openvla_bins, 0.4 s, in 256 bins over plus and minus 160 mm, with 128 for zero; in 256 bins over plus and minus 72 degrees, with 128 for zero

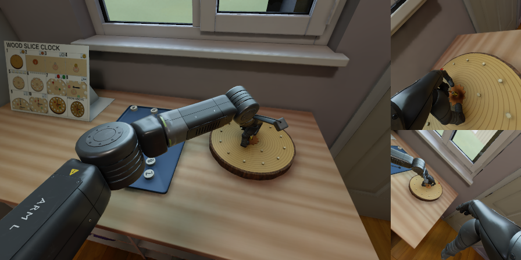R 388 12 134, 1 75 66, 5 -66 75, 96, tips 15 -12 123, 21 106 124, 4 106 125, -13 107 122, -28 104 102. L 191 36 619, 2 75 66, -62 52 -58, 28, tips 16 -19 107, 17 -78 108, 6 -45 63, -10 -43 56, -22 -42 51. Base. Head 3 29. Camera 463, -1 -76 -66

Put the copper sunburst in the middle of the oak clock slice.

128 128 128 128 128 128 255 128 128 128 128 128 128 128 128 128 128 128 128 128 128 128 128 125 126 128 128 128 34 128 137 131 127 117 132 128 128 128 128 128 128 128 128 128 128 128 128 128 128
